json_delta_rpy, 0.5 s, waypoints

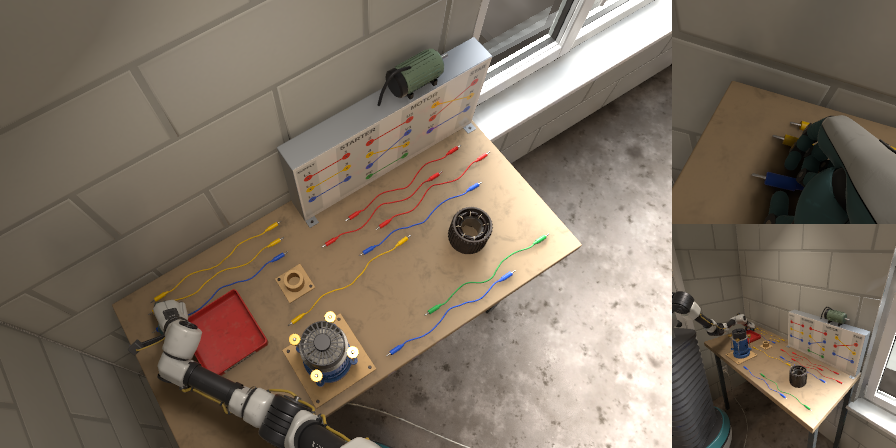R 651 -335 -4, 25 22 -94, 67 -75 0, 13, tips 17 27 106, 17 66 108, 6 44 75, -10 40 66, -22 39 60. Base. Camera 53 -216 1418, 17 -35 -92, -94 -34 -5

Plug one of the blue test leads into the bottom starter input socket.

{"arm": {"position": {"x": -0.2, "y": -0.1, "z": -1.6}, "rotation": {"roll": -0.1, "pitch": 0.1, "yaw": 0.0}, "grip": 0.03, "thumb": {"thumb_x": 0.2, "thumb_y": 5.7, "thumb_z": -0.2}, "index": {"index_x": 0.9, "index_y": -10.0, "index_z": 0.0}, "middle": {"middle_x": -0.2, "middle_y": 0.0, "middle_z": 0.2}, "ring": {"ring_x": -0.1, "ring_y": 0.1, "ring_z": -0.1}, "little": {"little_x": 0.3, "little_y": -0.1, "little_z": 0.0}}, "base": {"forward": 0.0, "left": -0.2, "turn_left": 0.0}}
